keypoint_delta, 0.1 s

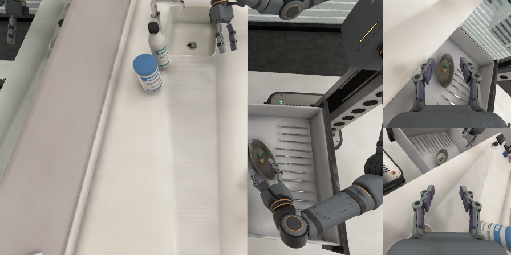R 107 684 595, 20 59 -78, -68 -49 -55, 60. L 209 779 151, -11 56 82, 79 -45 42, 59. Camera 1653, -4 93 37, 100 5 0

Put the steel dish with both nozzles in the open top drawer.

R500500500 L499497500501498500501498501
